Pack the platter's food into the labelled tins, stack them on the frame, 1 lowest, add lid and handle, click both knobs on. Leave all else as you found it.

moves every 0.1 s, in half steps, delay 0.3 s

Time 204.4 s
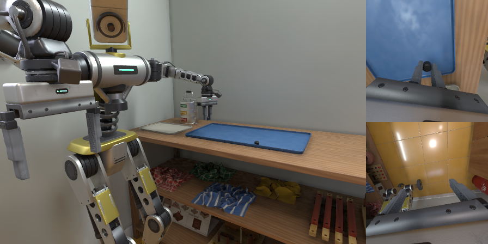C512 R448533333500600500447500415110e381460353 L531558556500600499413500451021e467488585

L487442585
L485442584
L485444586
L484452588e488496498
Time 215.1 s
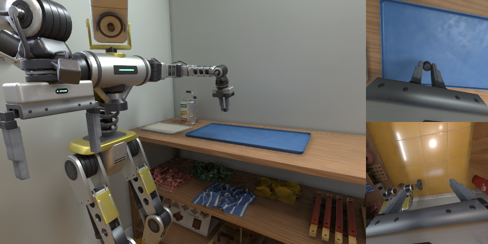C512 R448533333500600500447500415110e381460353 L554546552514598515577499436020e486489582

L456458589500484500500
L456460589500484500500e438498506
L456460589501484502500e445500503
L456458587501484502500e451498501
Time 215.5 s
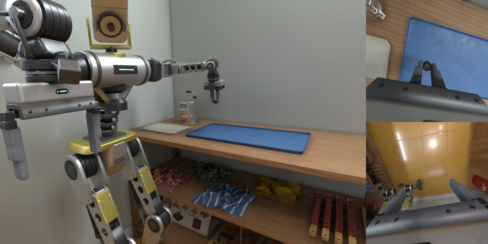C512 R448533333500600500447500415110e381460352 L544536571512598517584499446020e469487585

L456460587502484499500e461498499
L455462590502482499500e462498498
L455468592503482501500
L455472592503484501500
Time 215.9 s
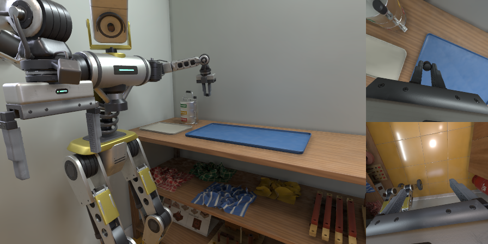C512 R448533333500600500447500415110e381460353 L534527591509598519590500457020e458487585

L453474592502484499500
L452478593502482499500
L452482595502482499500e493494499
L452486595502484499500e500496500
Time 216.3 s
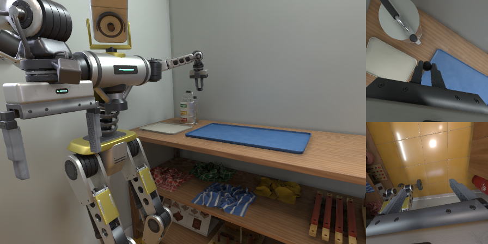C512 R448533333500600500447500415110e381460353 L524521612506598520595500469020e452485584

L452492595503484501500e504494498
L452494595503482501500e513490499
L454494594502482499500e528490504
L455498596504484500500
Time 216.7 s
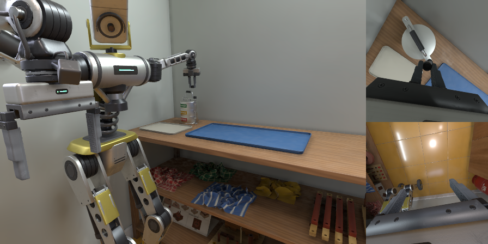C512 R448533333500600500447500415110e381460353 L513517633504598522598500482020e452484584

L456514589504484500500
L463530578504486500500
L478546548503492501500
L494556517
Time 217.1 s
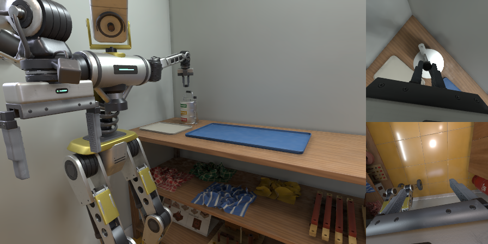C512 R448533333500600500447500415110e381460352 L502518653501597523600500495020e459481585

L502556504502500499500
L502546499
L502526499
L502508499
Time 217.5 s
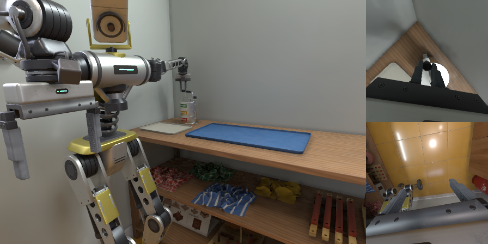C512 R448533333500600500447500415110e381460353 L499529660500597524600500499020e462486585

hold
hold
L500508500
L500516500
L500518500
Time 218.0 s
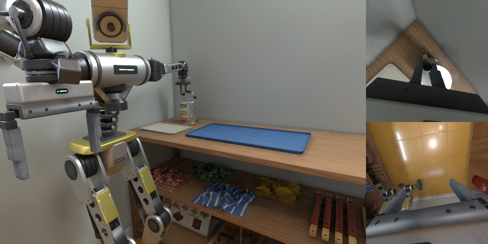C512 R448533333500600500447500415110e381460353 L499533660500597524600500499020e461488585

L499516498
L499516498
L500516500
L500524500
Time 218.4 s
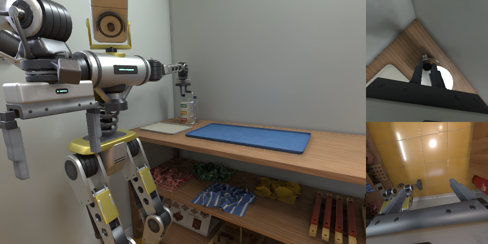C512 R448533333500600500447500415110e381460353 L499536659500597524600500499020e460490585

L500530500
hold
hold
L500518500
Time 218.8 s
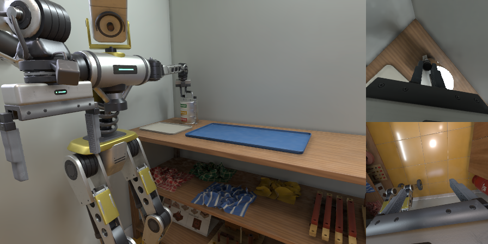C512 R448534332500600500447500415110e381460352 L499536659501596526600499499021e460490585

L500508500
L500500500
L500492500
L500490500
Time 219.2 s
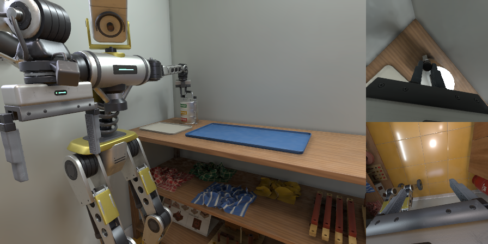C512 R448534333500600500447500415110e381460352 L499537659501597526600500499020e460490585

hold
hold
hold
hold
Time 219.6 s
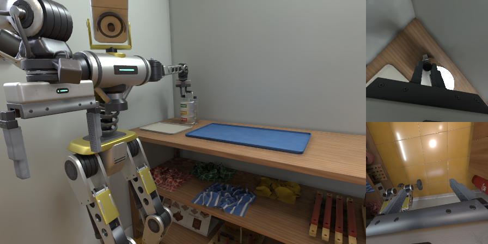C512 R448533333500600500447500415110e381460353 L499537659500597524600500498020e460490585

L499492498500500500510
L499492498500500500509
hold
hold
L500494500
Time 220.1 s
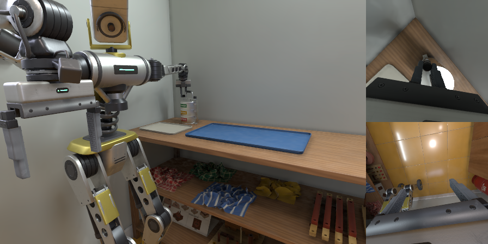C512 R448533333500600500447500415110e381460353 L499536659501597524600500499030e460489585

L501468497
L505442491500500500509e504478498
L517426474e497476499
L529426454500500500519e483470496
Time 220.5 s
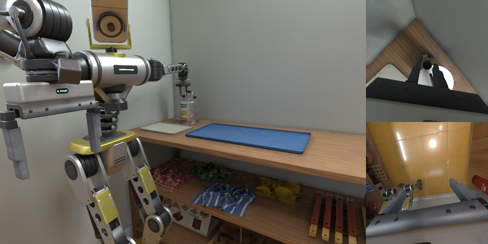C512 R448533333500600500447500415110e381460353 L499535659500597524600500499029e461489585

L538440435e477474496
L546458421500498500516e477486496
L550470417e489492500
L551478414498500501516e497494499
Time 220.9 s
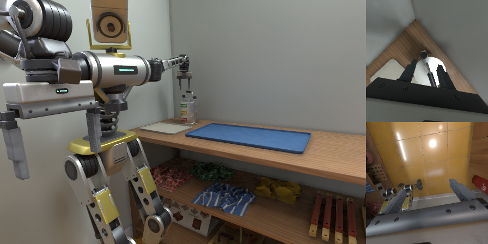C512 R448533333500600500447500415110e381460353 L504518652500597524600500499053e458482585

L553490412e504498500
L554502411499500498515e504498500
L553514413e506490500
L549524419498500501509e512480497
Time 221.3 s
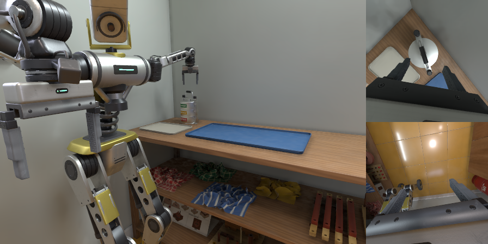C512 R448533333500600500447500415110e381460353 L515512633500597525600500499085e456480584

L541530431
L530528451
L514516477
L504504494
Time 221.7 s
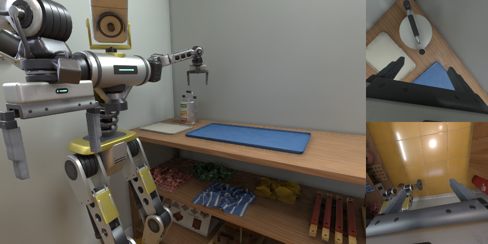C512 R448533333500600500447500415110e381460353 L526515615500597525600500499109e458478584

hold
hold
hold
hold
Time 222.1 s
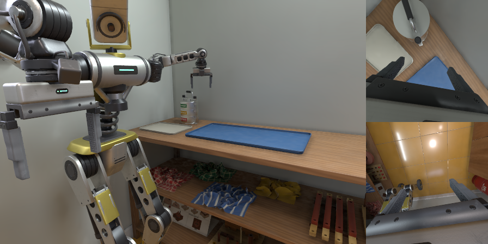C512 R448533333500600500447500415110e381460353 L529518610500597524600500499109e459478584

hold
hold
hold
hold
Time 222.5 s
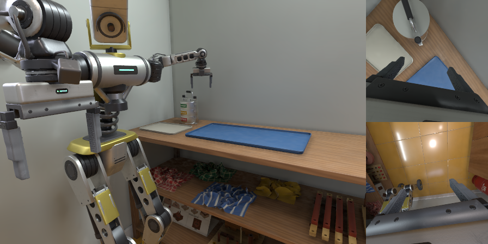C512 R448533333500600500447500415110e381460353 L529518610500597524600500499109e459478584

hold
hold
hold
hold
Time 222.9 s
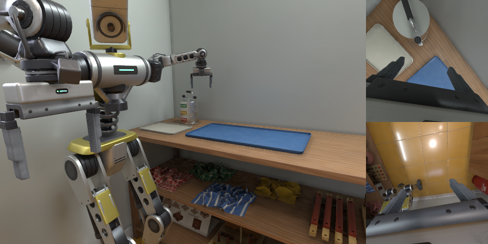C512 R448533333500600500447500415110e381460353 L529518610500597524600500499109e459478584

done
